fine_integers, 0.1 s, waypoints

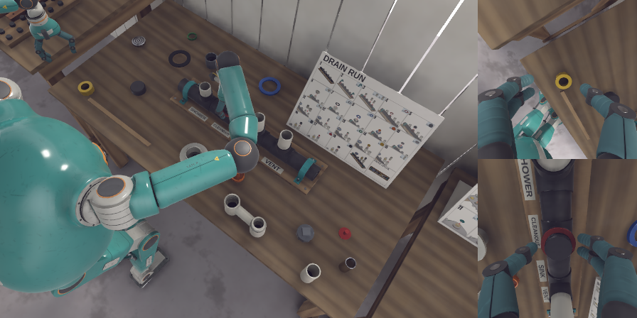R 596 -163 95, 2 2 -100, 100 0 2, 62, tips 0 -40 146, 12 39 147, -12 39 147. L 363 437 163, 0 -1 -100, 87 -50 0, 71, tips 0 45 145, 12 -44 146, -12 -44 147. Base. Camera 54 -629 1101, 36 28 -89, 62 -78 1
59586,-16307,9474,22130,22223,414,6196,0,-4000,14575,1152,3894,14692,-1151,3918,14688,36274,43728,16323,27119,15741,-25,7131,0,4450,14508,1152,-4387,14630,-1152,-4395,14654,0,0,0

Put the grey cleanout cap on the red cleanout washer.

59585,-16307,10574,22130,22223,415,6364,0,-4080,14575,1152,4002,14690,-1152,4025,14686,36302,43689,16310,27065,15845,-40,7246,0,4480,14509,1152,-4421,14622,-1152,-4425,14652,14,32,1
